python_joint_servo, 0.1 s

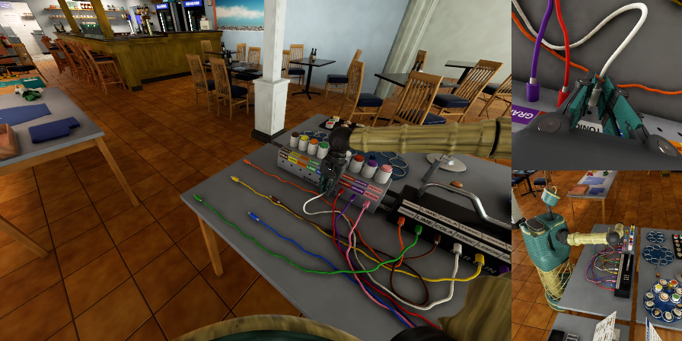R joints 139 66 30 116 -79 -71 94, 619 -435 881, -1 0 -100, 82 57 -1, 16. Torso joints 565. Base. Camera 134 -20 1426, 76 -17 -62, -22 -97 0
arm.servo_j([2.435, 1.152, 0.521, 2.033, -1.377, -1.239, 1.632])
arm.gripper.move(0.016)
torso.move(0.565)
base.move(0.000, 0.000, 0.000)

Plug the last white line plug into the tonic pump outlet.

arm.servo_j([2.435, 1.152, 0.521, 2.034, -1.378, -1.239, 1.632])
arm.gripper.move(0.000)
